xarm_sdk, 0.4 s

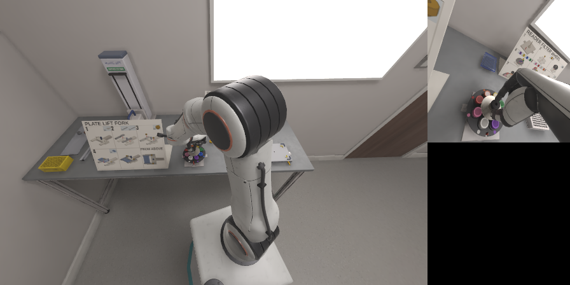R 566 81 90, 0 -1 -100, 80 -60 1, 11, tips 20 43 177, 23 88 178, 10 63 99, -14 59 88, -30 57 79. Base. Camera 15 133 767, 62 -20 -76, -31 -95 0
arm.set_servo_cartesian([566.4, 80.9, 89.7, 179.5, 0.4, 53.2])
arm.set_gripper_position(70)
arm.move_thumb(19.9, 43.1, 177.4)
arm.move_index(22.9, 88.0, 178.4)
arm.move_middle(9.8, 63.5, 98.6)
arm.move_ring(-13.6, 58.9, 87.8)
arm.move_little(-30.1, 57.0, 79.4)
base.move(0.0, 0.0, 0.0)

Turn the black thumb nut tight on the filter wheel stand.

arm.set_servo_cartesian([566.9, 81.4, 90.2, 179.4, 0.4, 53.2])
arm.set_gripper_position(100)
arm.move_thumb(11.2, 40.9, 177.4)
arm.move_index(32.2, 90.1, 178.4)
arm.move_middle(9.7, 63.4, 97.8)
arm.move_ring(-13.6, 58.9, 87.7)
arm.move_little(-29.6, 57.0, 79.6)
base.move(0.0, -0.1, 0.0)
